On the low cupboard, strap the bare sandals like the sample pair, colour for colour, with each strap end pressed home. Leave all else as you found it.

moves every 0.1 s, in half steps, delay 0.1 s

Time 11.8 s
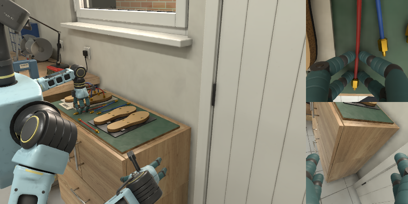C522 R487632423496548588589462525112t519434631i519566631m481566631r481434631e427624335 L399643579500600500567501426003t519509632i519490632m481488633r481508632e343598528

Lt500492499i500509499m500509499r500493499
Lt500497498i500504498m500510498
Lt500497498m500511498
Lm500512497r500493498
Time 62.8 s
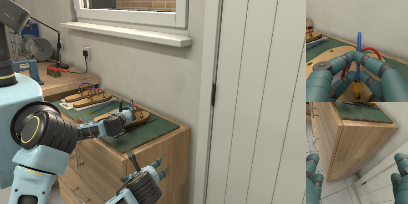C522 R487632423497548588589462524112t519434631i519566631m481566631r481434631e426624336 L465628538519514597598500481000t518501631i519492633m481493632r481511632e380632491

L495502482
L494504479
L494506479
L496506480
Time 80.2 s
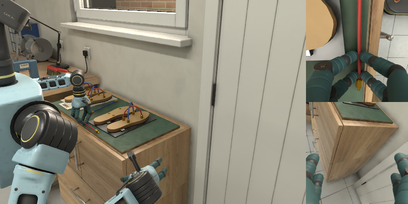C522 R487633423497548588589462524112t519434631i519566631m481566631r481434631e426624335 L407643548501600501426501433001t518511631i519494632m481495632r481513632e334595526

hold
hold
L500482500
L504462504498498496500
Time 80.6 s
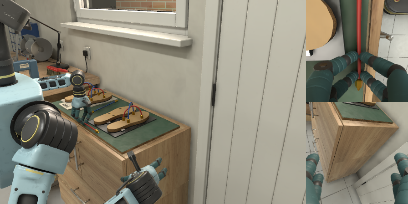C522 R487632423497548588589462524112t519434631i519566631m481566631r481434631e426624335 L407643548500600501426501433000t518511630i519495632m481495632r481513632e334595526

L518440513498490485500
L528432520498482475500
L537434528498476466500
L542440531498472463500
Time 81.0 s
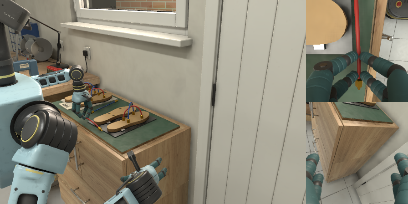C522 R487632423497548588589462524112t519434631i519566631m481566631r481434631e426624335 L409635550507600500429505430000t518511630i519495632m481495632r481513632e334593527

L543448533498472460500
L544456531498472460500
L544462531498472460500
L544466531499470459500
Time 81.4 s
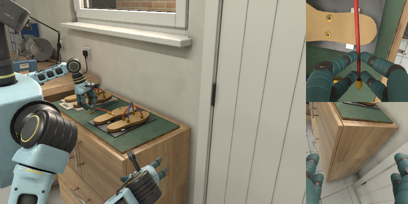C522 R487632423497548588589462524112t519434631i519566631m481566631r481434631e426624335 L417626555528596501444518419000t518511630i519495632m481495632r481513632e333592526

L543470530499470459500
L541472529499470459500
L540476527498472460500
L540480527498472460500
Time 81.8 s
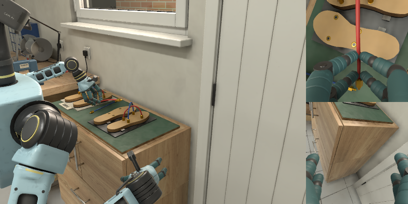C522 R487632423497548588589462524112t519434631i519566631m481566631r481434631e426624335 L425621561549587507464528411000t518511630i519495632m481495632r481513632e332593526

L538482526498472460500e487510491
L537482525499472459500
L534484522499472459500
L532486521499472459500
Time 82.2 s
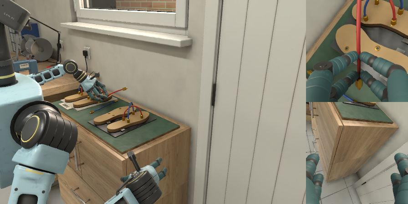C522 R487633423497548588589462524112t519434631i519566631m481566631r481434631e426624335 L433618566565574515486532406000t518511630i519495632m481495632r481513632e330595524

L532488521498470460500r500450450
L531490519498470460500
L529494518498472460500
L526494515499472459500
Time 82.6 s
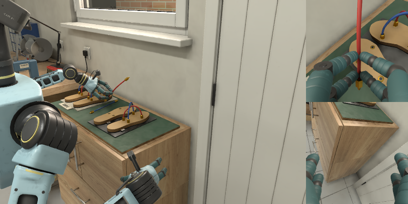C522 R487632423497548588589462524112t519434631i519566631m481566631r481434631e426624335 L439616570577558526509531405000t518511630i519495632m481495632r481513632e329600522

L526496513499472459500
L525498511499470459500
L523502510498470460500
L522504509498470460500
